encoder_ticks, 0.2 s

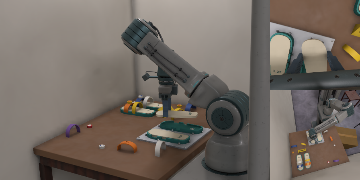R joints 0 56 -62 98 55 63 80, 469 -344 74, 0 0 -100, 34 -94 0, 60. Torso joints 486. Base. Camera -406 1165 665, 54 -79 -27, -83 -55 -5
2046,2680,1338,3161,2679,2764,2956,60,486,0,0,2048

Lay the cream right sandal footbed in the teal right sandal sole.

2041,2687,1325,3184,2698,2760,3037,50,486,0,0,2048
